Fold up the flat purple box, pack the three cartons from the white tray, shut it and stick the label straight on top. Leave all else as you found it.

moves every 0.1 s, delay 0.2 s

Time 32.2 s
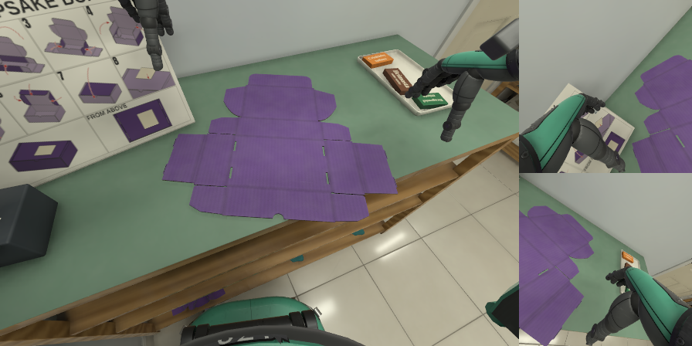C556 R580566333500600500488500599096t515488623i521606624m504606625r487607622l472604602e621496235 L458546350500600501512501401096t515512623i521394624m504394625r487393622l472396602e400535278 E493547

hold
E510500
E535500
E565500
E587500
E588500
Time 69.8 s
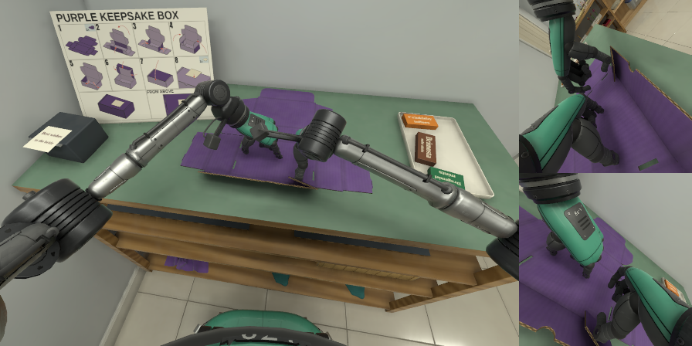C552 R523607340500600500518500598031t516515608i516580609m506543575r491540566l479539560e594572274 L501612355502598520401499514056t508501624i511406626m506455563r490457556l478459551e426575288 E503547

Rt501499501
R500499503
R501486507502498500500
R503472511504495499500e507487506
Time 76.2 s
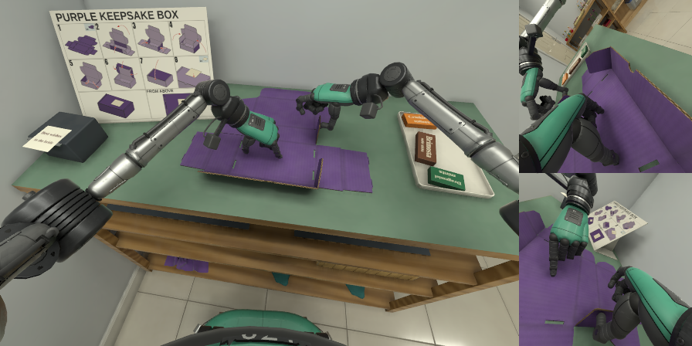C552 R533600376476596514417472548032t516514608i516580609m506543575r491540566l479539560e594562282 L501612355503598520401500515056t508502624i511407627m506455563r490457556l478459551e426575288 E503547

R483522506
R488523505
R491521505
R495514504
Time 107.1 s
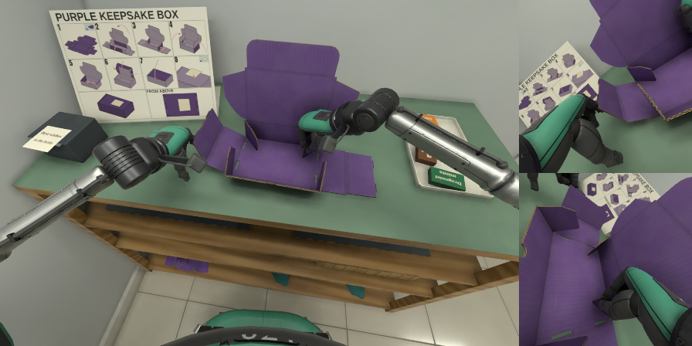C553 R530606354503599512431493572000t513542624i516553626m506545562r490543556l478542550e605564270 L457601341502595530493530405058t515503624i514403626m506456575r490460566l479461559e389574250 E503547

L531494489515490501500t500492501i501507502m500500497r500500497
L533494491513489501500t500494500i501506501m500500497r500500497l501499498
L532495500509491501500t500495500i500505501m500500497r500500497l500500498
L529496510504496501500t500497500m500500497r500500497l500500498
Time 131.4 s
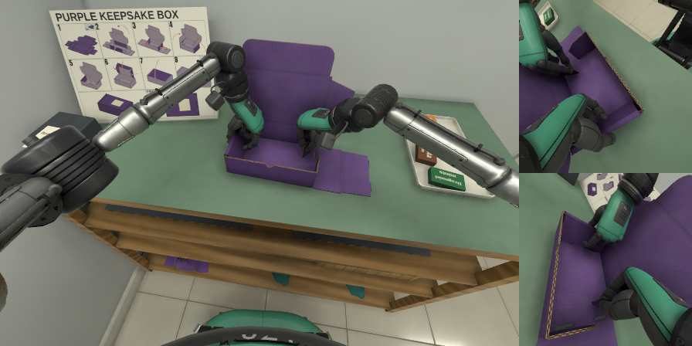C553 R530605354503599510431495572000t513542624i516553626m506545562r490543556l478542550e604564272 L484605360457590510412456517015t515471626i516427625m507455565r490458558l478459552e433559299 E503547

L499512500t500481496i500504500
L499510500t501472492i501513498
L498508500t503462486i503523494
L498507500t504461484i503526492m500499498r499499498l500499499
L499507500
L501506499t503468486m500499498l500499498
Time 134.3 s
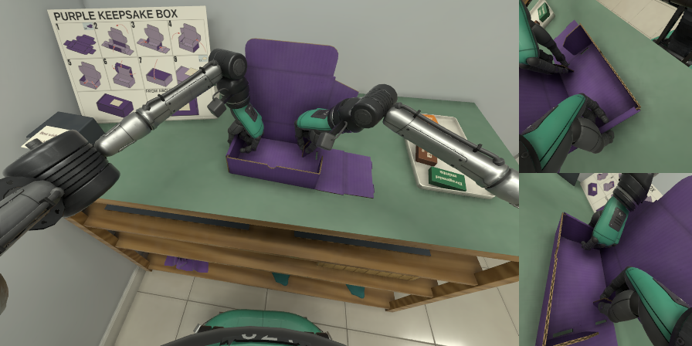C553 R529605354503600509431495572000t513537624i516556626m506545563r490543556l478542550e604564271 L483609358456589509413455517007t515467624i516435622m507455562r490457556l478458551e433560297 E503547

Rt501485500i500514499m500497506r500499504l500499503 Lt500517500i499485502m500500506r500501504l501501504
Ri500509499m500499507r500499507l501499505 Lt500506500i499483502m499500506r500503505l501502503
Rm500500505l501499504 Lt500499500i499482501m499501505r500502505l500501504
Rm500501504r500499503l501500504 L500504499499500500500i499480500r500502506l500500504
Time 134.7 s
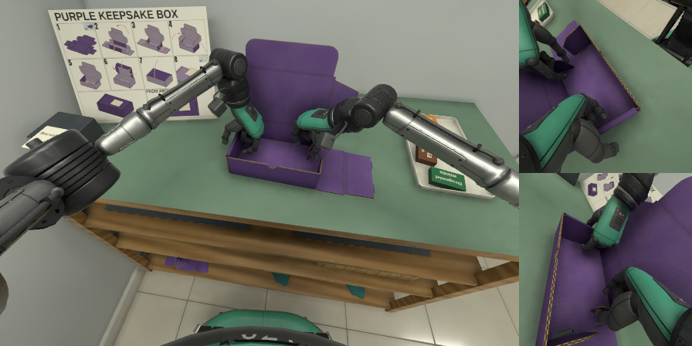C553 R529605354503600510431495572022t515521624i515572626m507543569r490541561l478540555e604564271 L484608359455589509413454517033t515489624i516427624m507455570r490459561l479460555e433560298 E503547

Rr500500501 Li499479499r500500505
Rr500500501 Li499478499r500499504
Li499477499
Li499477499
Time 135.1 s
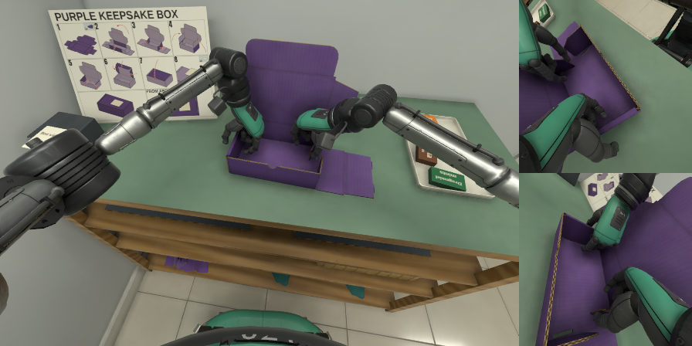C553 R529605354503600510431495572027t515518624i515575625m506543574r490540566l479539559e604564271 L484608359455589509413455517033t515487624i516423625m506456574r490461567l478461559e433560298 E503547

Li499476498m500500501r500500499
R501499501 Li499476497r500500498
R504490500 Li499477497r500500498
R508479499500498500500 Li499478497r500500498
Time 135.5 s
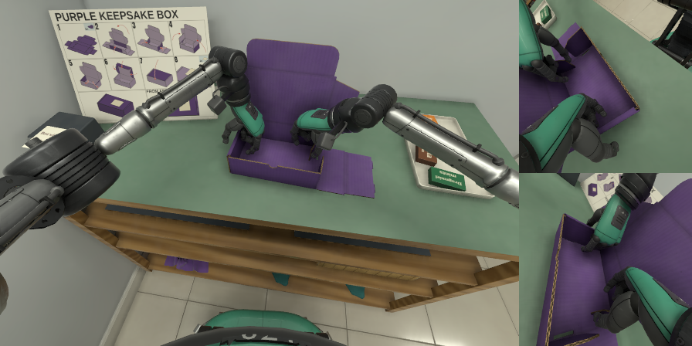C553 R529605354503600510431495572027t515518624i515575625m506543574r490540566l479539560e604564271 L484607359456589509412455517035t515487624i515418625m506456574r490460568l479461560e433560298 E503547

R514473494500492502500 Li499478497r500500498
R520471490499485505500 L498507501500500501500
R526470486498479506500t500501500 L498498501499500495500
R531472485498477507500 L497487501497500488500r500501499e487498498
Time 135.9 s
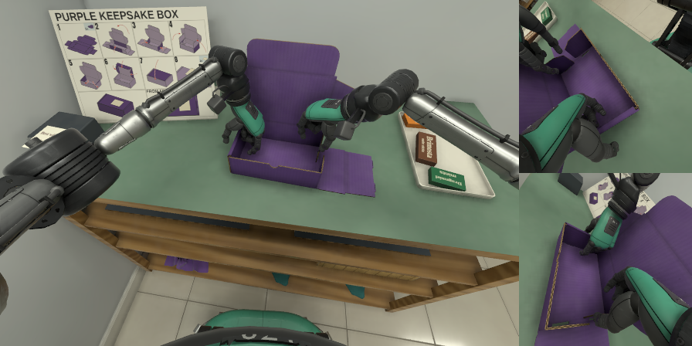C553 R534596352500599510425493566027t515518624i515575625m506543574r490540566l479539560e607561270 L484607359457590509412456517036t515487624i515415625m506456575r490459566l479461560e433560298 E503547

R538485485499481507500 L496475501496499483500i499489498e483497497
R545501485500487507500 L498467501496499480500i501514502
R548517486501493505500 L503466497497500478500i501521503r500500501
R548524490501498504500 L510469493500500479500i501519502
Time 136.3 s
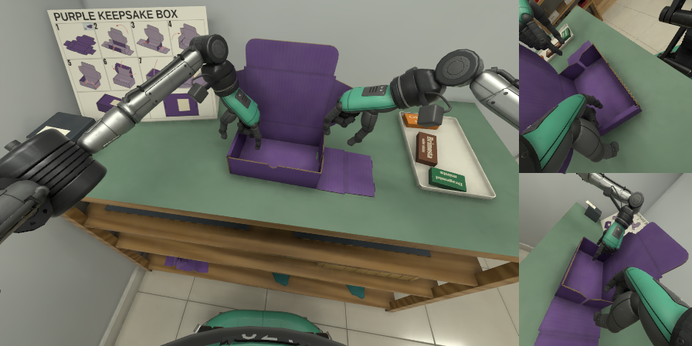C553 R548587345488599507410486542026t515518624i515575625m506543574r490540566l479539560e615555262 L484600358475597505405474519046t515487624i514396623m506456575r490460565l479461560e428559297 E503547

R541523493500500503500 L525484485506500488500i500511500
R531518495500500502500 L537503479511500497500i500505500
R517511497 L533520481510500501500
R506504498 L521532489507500500500
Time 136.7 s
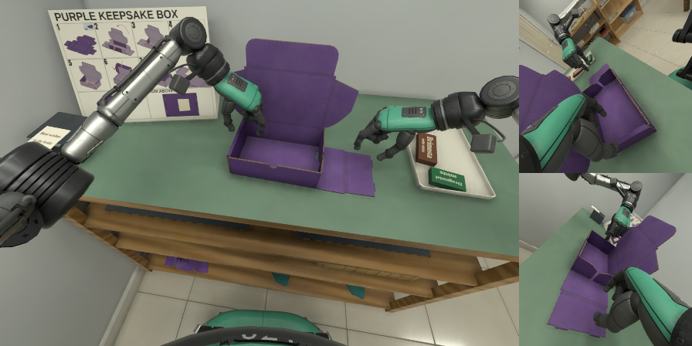C553 R566596341481598508410480539026t515518624i515575625m506543574r490540566l479539560e621554251 L492591354498599510402496519034t515487624i515419625m506456575r490460566l479461560e423563294 E503547

L509538495503500500500
L502538498
L499530499
R500500500 L499521498
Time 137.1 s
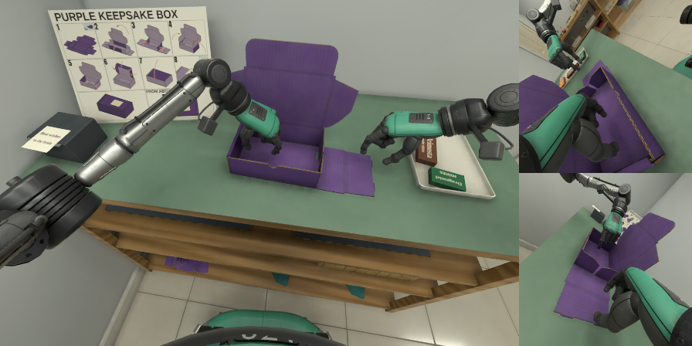C553 R569598340481598508410479539026t515518624i515575625m506543574r490540566l479539560e621554249 L500604350497598518402493518034t515487624i515420625m506456575r490460566l479461560e424570290 E503547

L499516497
L499515496
L498516497
Li502497501
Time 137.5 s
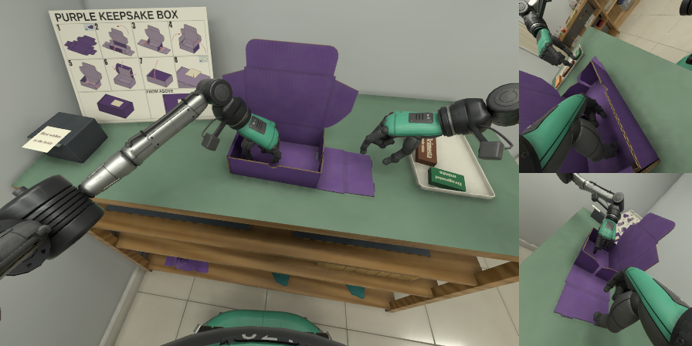C553 R569598341481598508410479539026t515518624i515575625m506543574r490540566l479539560e621554250 L500611350498598519402495518033t515487624i514422625m506456575r490460566l479461560e424573288 E503547

hold
Li503496502
Li503495502
Li503494502
R500499501
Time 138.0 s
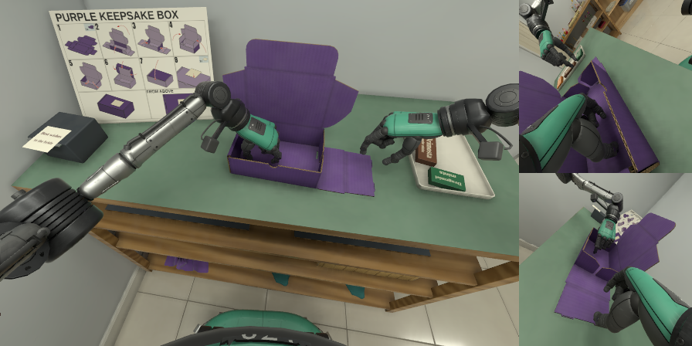C553 R569598341481598508410479539026t515518624i515575625m506543574r490540566l479539560e621554250 L501611350500598519402497518032t515487624i514423625m506456574r490460566l479461560e423574287 E503547

R501498500 Li504493502
hold
Li504493502
Li504492501
hold
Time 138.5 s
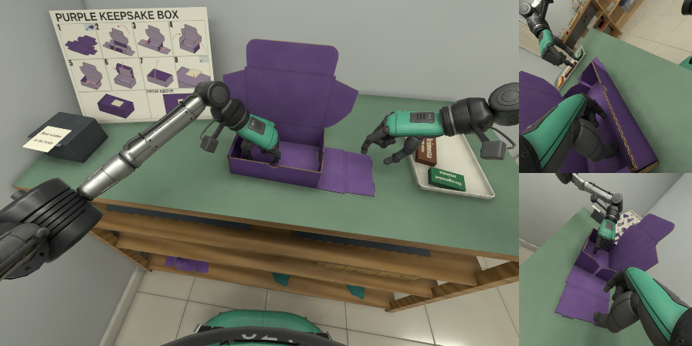C553 R569597340481598508410479539026t515518624i515575625m506543574r490540566l479539560e622553249 L500611350500598520402497518033t515487624i514422626m506456574r490460566l479461560e423574287 E503547

Li505491501
Rt500497501i500504501
Rt500488502i500514502
Rt500478500i500520500 Li505491501
Rt500476498i500523497 Li504490501
Rt500482497i500516497
hold
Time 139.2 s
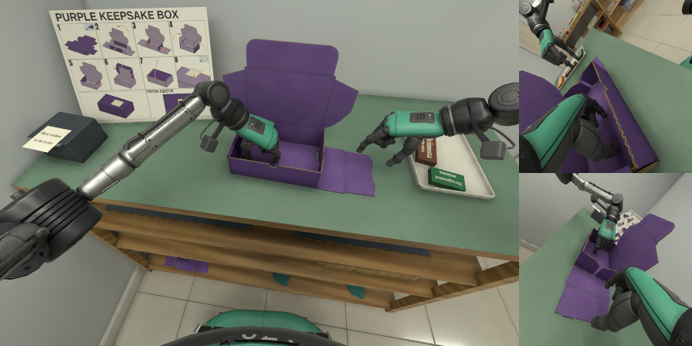C553 R569597340481598508410479539046t515506626i515589627m506543574r490540566l479539560e622553249 L500611350500598520402497517033t515487624i515421625m506456575r490460566l479461560e423574287 E503547

Li505490501
Li505489501
R501502502t500502501i500498501
R501509503500499500500t500508501i500492501
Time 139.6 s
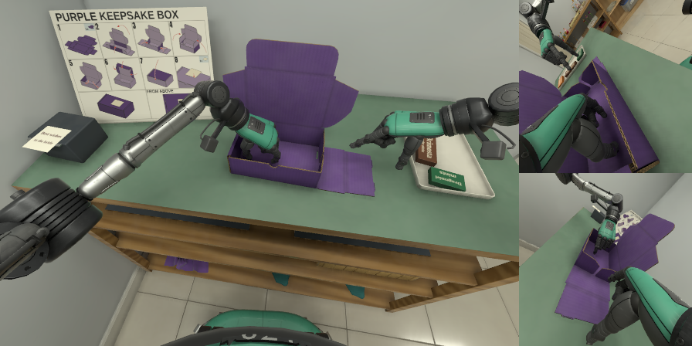C553 R569597340481598508410479539071t515488623i515605624m506543574r490540566l479539560e622553249 L500611350500598520402497517033t515487624i515421625m506456575r490460566l479461560e423574287 E503547

R502518505t500512501i500489501 Li504489501
R503525505t500513501i500488500 Li504488501
R502527505500499500500i500487490
R501526503i501486484
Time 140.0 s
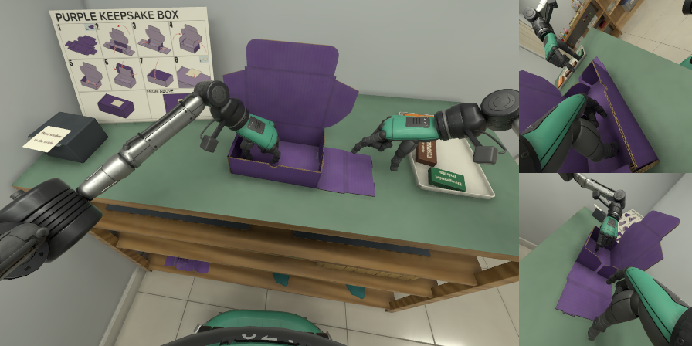C553 R570602341481598508410479538057t515497624i515595625m506543574r490540566l479539560e621555250 L500611351500598520402497517033t515487624i515421625m506456575r490460566l479461560e423574287 E503547

R500523502t500501497i500495491
R500518502t500505493i500498494
R499517501t500510485i500499497
R495517502t501512492i500498499 Li505488500
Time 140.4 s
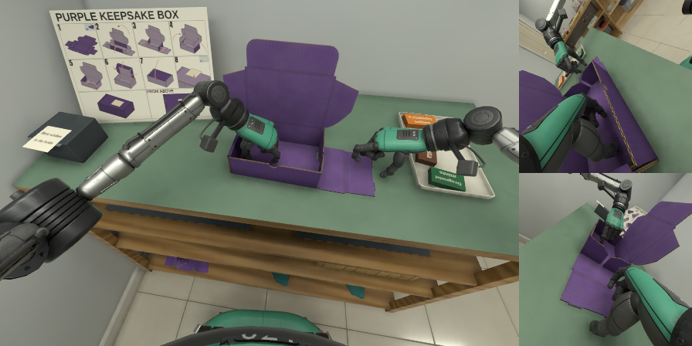C552 R570611342481598508409480537043t516504624i515581612m506543574r490540566l479539560e619560252 L500611351500598520402497517034t515487624i515420626m506456575r490460566l479461560e423574287 E503547

R492512503500500502500t501509501i501492497m500500498r500500498l500500498 Li505488500
R491506503t501512503i502487496m500500497r500500497l500500497e499501502
R491507502m500500497r500500497l501500497
R493508502t501495495i499508501m500500502r500500502l500500502
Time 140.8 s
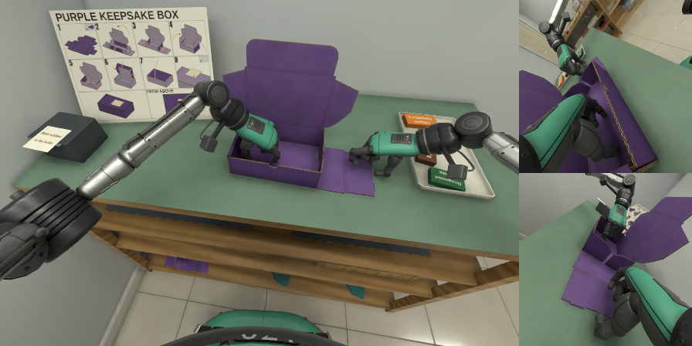C552 R568614343482598508409480537027t515517614i516574608m506544573r490540565l479539558e617561252 L500611351500598520402497517033t515487624i515420625m506456575r490460566l479461560e423574287 E503547

Rt502495493r500500502l500500502
Rt503496493r500500502 Li505487500
Rt503500495l500500501
Rt503501497 Li504487500
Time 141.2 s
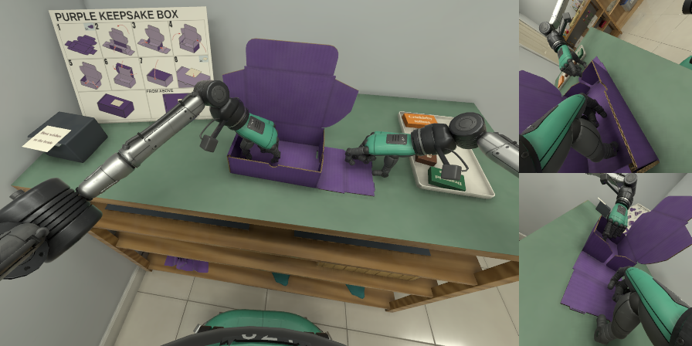C553 R566615343482598508409480537033t514512609i516578608m506543574r490540565l479539559e617561253 L500611350500598520402497517033t515487624i515421625m506456575r490460566l479461560e423574287 E503547

R496502501t503501497
R494502501 Li504487501
R494500501t503501497
R494497501 Li504486501
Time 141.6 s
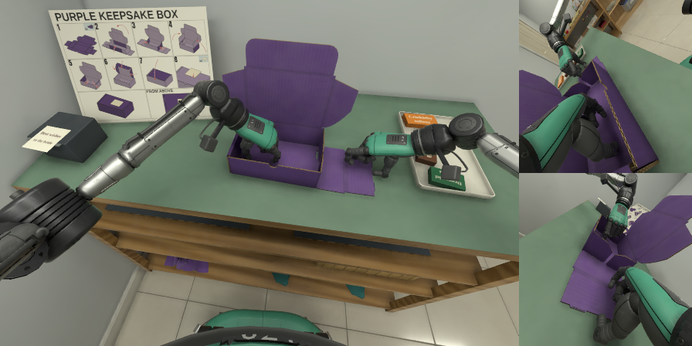C553 R566615343482598508409480537033t515513608i516579608m506544574r490540566l478539560e617561253 L500611351500598520402497517033t515487624i515421625m506456575r490460566l479461560e423574287 E503547

R494494501t503501498
R494491501
R493488501500500502500t503502498 Li504485501
R492486501501500503500
R491486502501501504500t503503498 Li504484501
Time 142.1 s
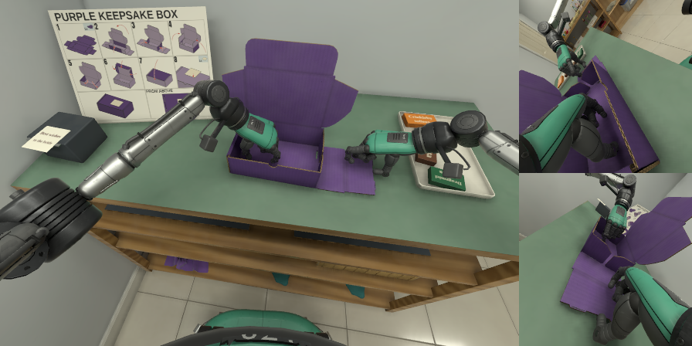C553 R566613343481598508409480537033t515513608i516579608m506544574r490540566l478539560e617560253 L500611350500598519402497517033t515487624i515421625m506456575r490460566l479461560e423574287 E503547

R490486502501501505500
R489486502501500505500
R487486502501500505500
R485487503501500505500 Li504484500
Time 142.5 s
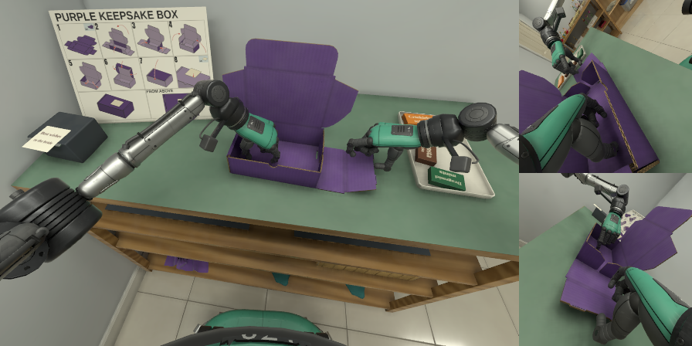C553 R565607344477597510410475537033t516514607i516579608m506544574r490540566l478539560e618559252 L500611351500598520402497517033t515487624i515421626m506456575r490460566l479461560e423574287 E503547

R487489502501500505500t503501499
R504497499500500501500 Li504484499
R523507496498501496500t500499500 L500516497
R526519496497501493500t498498501
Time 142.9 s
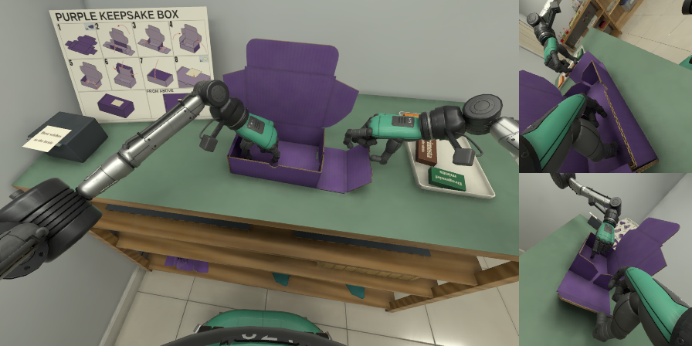C553 R560601344471595512412469536030t517516607i516579608m506544574r490540566l478539560e618559253 L500611351500598520402497517034t515487624i515420626m506456575r490460566l479461560e423574287 E503547

R516528498497500493500
R507530500t498499501
R501526502499500498500e496505503
R497518502 Li503486500
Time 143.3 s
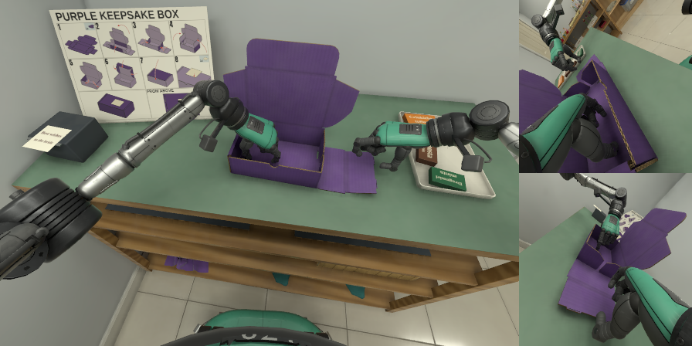C553 R569609342480598508410478537031t517515608i516579608m506544574r490540566l478539560e618560251 L500611351500598520402497517034t515487624i515419625m506456575r490460566l479461560e423574287 E503547

R494508503
R493504503
R493502503 Li504486501
R495502502 Li504487501
